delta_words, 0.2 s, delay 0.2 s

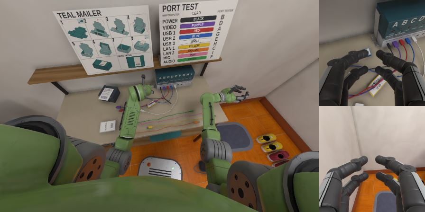R 530 531 425, 97 3 25, 24 9 -97, 13, tips 18 -15 147, 18 14 147, -18 15 146, -18 -15 147. L -83 572 499, 11 67 73, 99 -1 -15, 13, tips 18 15 146, 18 -14 147, -18 -14 147, -18 14 147. Base. Camera 733, 0 85 52, 100 0 0

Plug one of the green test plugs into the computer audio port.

R left 96 down 29 away 2 tipnear 2 cw 1 tipleft 6 open 1t500500500i500500500m500500500r500499500 L close 1t500500501i500500500m500500500r500500500 B500500500
